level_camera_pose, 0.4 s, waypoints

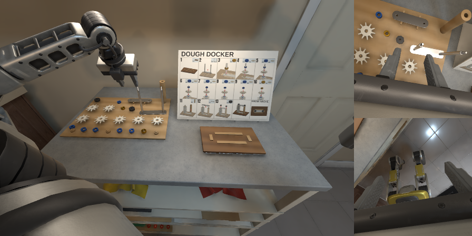R 259 119 74, 0 100 0, 82 0 -57, 110. L -185 225 480, 0 87 50, 100 0 0, 44. Base. Head 35 40. Camera 407, 0 64 77, 100 0 0
R565530268500600500582500443110 L454556370500587550600500500044 B500500500 E500500

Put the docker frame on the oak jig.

L459573371498587550600500503044
